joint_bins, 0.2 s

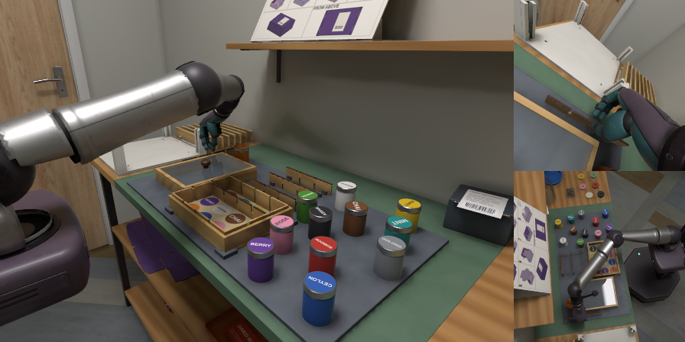R joints -2 77 67 46 -34 60 -57, 637 367 68, 0 0 -100, -2 100 0, 11, tips 15 34 125, 24 60 125, 6 60 125, -10 40 66, -21 39 60. Torso joints 603. Base. Camera 93 -549 394, 59 72 -37, 77 -64 -1

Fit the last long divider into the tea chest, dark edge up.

128 132 127 129 127 124 126 30 128 128 128 128 128 128 128 128 128 128 128 128 128 128 128 128 128 128 128
